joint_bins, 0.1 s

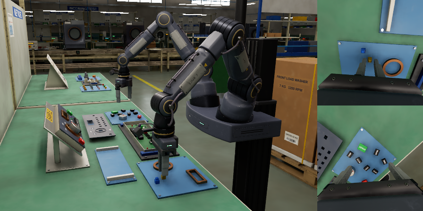R joints 12 29 -17 96 -13 47 27, 446 -404 919, 0 0 -100, -70 -71 0, 110. L joints 24 42 -1 86 -25 47 -9, 492 406 858, 0 0 -100, -2 -100 0, 23. Torso joints 538. Base. Camera 795 1245 1302, -31 -92 -24, -95 32 1

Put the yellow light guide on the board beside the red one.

128 128 128 128 128 128 128 254 128 130 128 128 128 126 128 53 128 128 128 128
